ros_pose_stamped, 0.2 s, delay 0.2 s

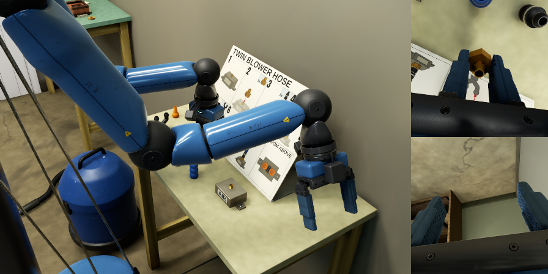R 569 -431 184, 4 -46 -89, 100 7 0, 94. L 485 43 90, -1 1 -100, -47 88 1, 28. Camera 118 -890 779, 30 77 -56, 93 -37 -1
right_pose: {position: {x: 0.5691, y: -0.4312, z: 0.1839}, orientation: {x: 0.661, y: 0.712, z: -0.161, w: 0.175}}
right_gripper: {position: 0.0940}
left_pose: {position: {x: 0.4853, y: 0.0427, z: 0.0903}, orientation: {x: 0.244, y: -0.970, z: -0.005, w: 0.004}}
left_gripper: {position: 0.0282}

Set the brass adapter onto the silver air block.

right_pose: {position: {x: 0.5686, y: -0.4311, z: 0.1841}, orientation: {x: 0.661, y: 0.712, z: -0.161, w: 0.175}}
left_pose: {position: {x: 0.5035, y: -0.0453, z: 0.1079}, orientation: {x: 0.487, y: -0.873, z: 0.002, w: 0.002}}
left_gripper: {position: 0.0000}
